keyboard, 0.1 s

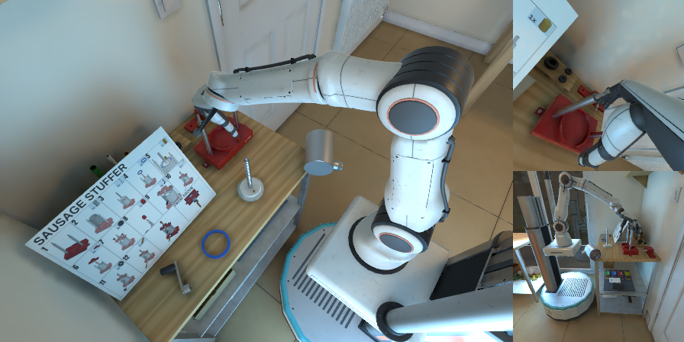R -161 703 624, 18 96 20, -70 -1 71, 121, tips 21 -7 176, 33 136 178, 9 136 178, -14 57 94, -31 56 83. Base. Camera 1614, -4 86 52, 100 5 0

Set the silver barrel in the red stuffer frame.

> a1 r7 s1 x3 little 1 -1 0
